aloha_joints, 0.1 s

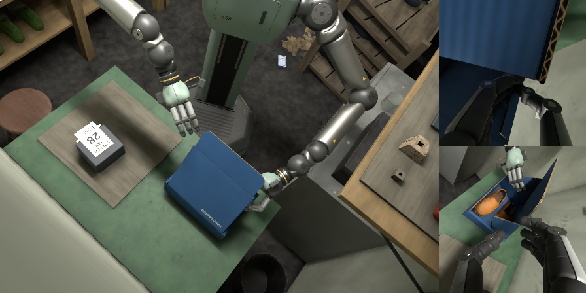R joints 118 57 -113 132 -35 -14 136, 542 -77 261, 55 56 -62, 65 19 74, 26, tips 0 -23 145, 23 21 147, 0 21 147, -23 21 147. L joints 38 54 -56 96 -8 5 -23, 694 160 127, 71 -67 -20, 66 74 -13, 0, tips 0 12 143, 23 11 141, 0 -2 147, -23 -2 146. Torso joints 697. Base. Camera 1019 -38 1197, -43 7 -90, -21 96 17
[0.668, 0.937, -0.973, 1.671, -0.140, 0.091, -0.407, 0.00, 0.000, 0.012, 0.143, 0.023, 0.011, 0.141, 0.000, -0.002, 0.147, -0.023, -0.002, 0.146, 2.052, 0.990, -1.974, 2.304, -0.609, -0.241, 2.373, 0.20, 0.000, -0.023, 0.145, 0.023, 0.021, 0.147, 0.000, 0.021, 0.147, -0.023, 0.021, 0.147, 0.697, 0.000, 0.000, 0.000]

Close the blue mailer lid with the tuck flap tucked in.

[0.670, 0.934, -0.973, 1.666, -0.143, 0.092, -0.402, 0.00, 0.000, -0.006, 0.135, 0.023, 0.010, 0.140, 0.000, 0.014, 0.138, -0.023, 0.013, 0.138, 1.990, 1.069, -1.973, 2.284, -0.473, -0.182, 2.362, 0.21, 0.000, -0.022, 0.145, 0.023, 0.021, 0.147, 0.000, 0.020, 0.147, -0.023, 0.021, 0.147, 0.696, 0.000, 0.000, 0.000]
